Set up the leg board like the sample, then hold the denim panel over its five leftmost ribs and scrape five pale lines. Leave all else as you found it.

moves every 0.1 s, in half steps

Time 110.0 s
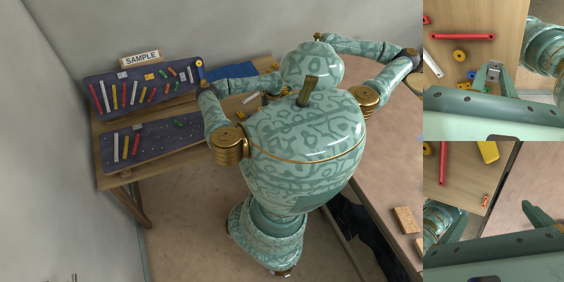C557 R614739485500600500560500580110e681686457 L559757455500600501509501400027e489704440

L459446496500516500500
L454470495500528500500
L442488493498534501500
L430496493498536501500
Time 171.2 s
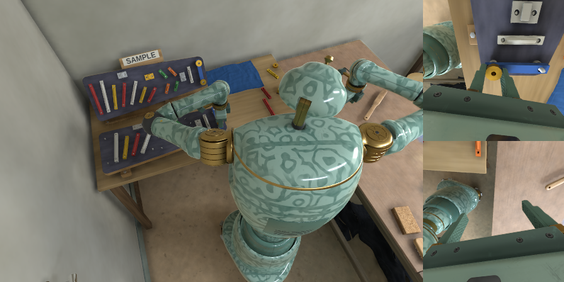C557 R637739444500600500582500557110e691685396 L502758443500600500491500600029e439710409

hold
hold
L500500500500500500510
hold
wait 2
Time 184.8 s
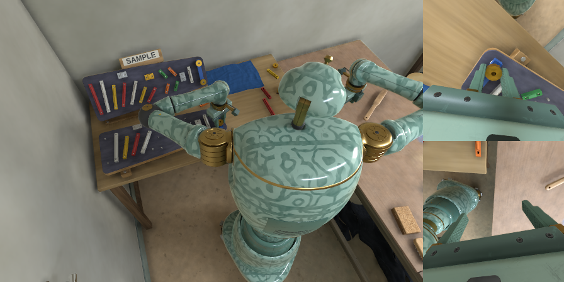C557 R637739444500600500582500557110e692685396 L502758443499600500424500435030e437701411

L502498496500610500500
L502498496500612500500
L502498496500612500500
L501498494500610500500
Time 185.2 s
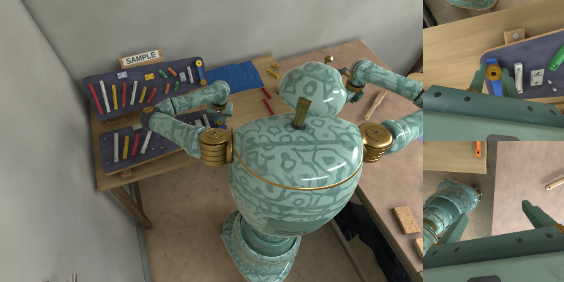C557 R637739444500600500582500557110e692685396 L502758443499600501402499521030e438704411

L501498494500610500500
L501498494500612500500
L499498496500612500500
L499498496500610500500
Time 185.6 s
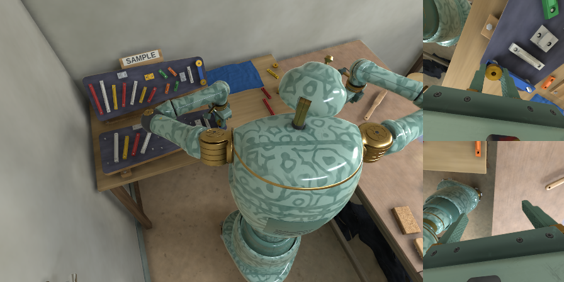C557 R637739444500600500582500557110e692685396 L502758443500600501449499586030e438707410

L499498496500594500500
L499498496500552500500
hold
hold
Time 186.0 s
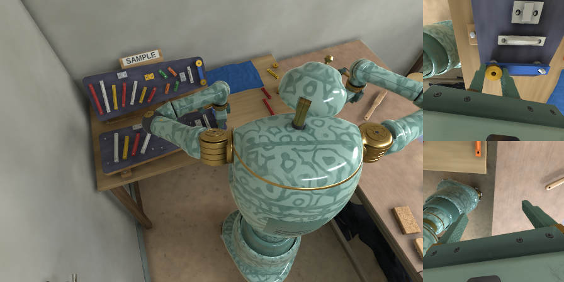C557 R637739444500600500582500557110e692685396 L502758443500600501490499599030e438709409

L499498498500500500500
hold
hold
hold
L499500498500500500500
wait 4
L499500498500500500510
L500500500500500500508
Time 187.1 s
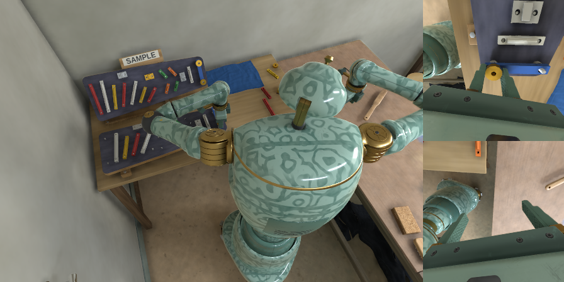C557 R637739444500600500582500557110e691685396 L502758443500600501490499600041e438709409

hold
hold
L500498497500478500500
L499498496500436500500
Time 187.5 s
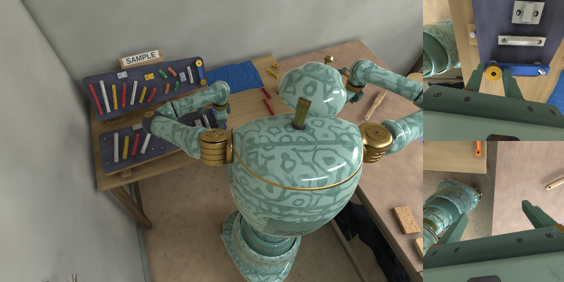C557 R637739444500600500582500557110e691685396 L502758443500600500484500599038e438709410

L498498497500402500500
L499498498500390500500
L500498500500390500500
L502500499500390500500
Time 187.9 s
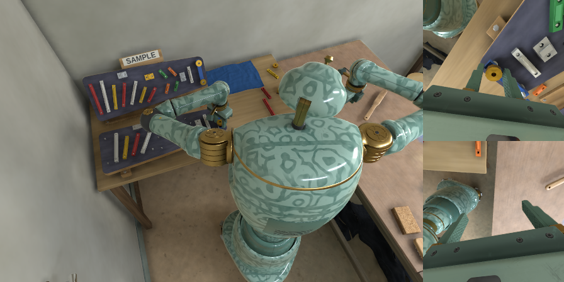C557 R637739444500600500582500557110e691685396 L502758443500600500421499561038e438705410

L502500499500390500500
L500498500500390500500
L499498498500390500500
L500498500500390500500
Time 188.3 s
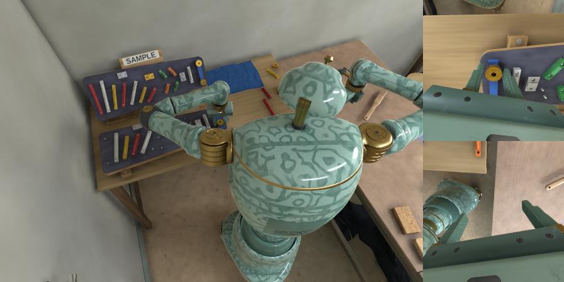C557 R637739444500600500582500557110e692685396 L502758443500600500401500484038e437702411

L500500500500390500500
L500500500500390500500
L499498498500388500500
L500498497500388500500
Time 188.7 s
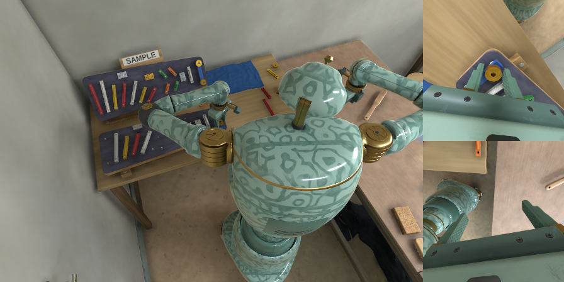C557 R637739444500600500582500557110e692685396 L502758443500600500445500417038e437700412

L500500500500390500500
L500500500500390500500
L500498500500390500500
L500498497499390498500
